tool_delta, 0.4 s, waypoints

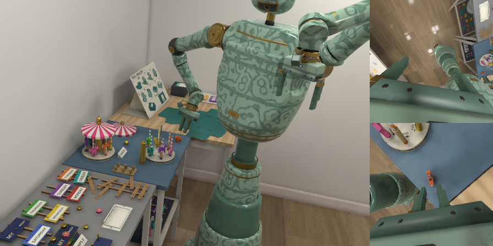R 82 881 1805, -26 93 -27, -73 0 69, 26. L 377 356 1021, 0 100 0, -65 0 76, 110. Base. Camera 948, 4 42 91, 99 -11 0

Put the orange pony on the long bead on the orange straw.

R507500542500500500500 L500500500 B500500500
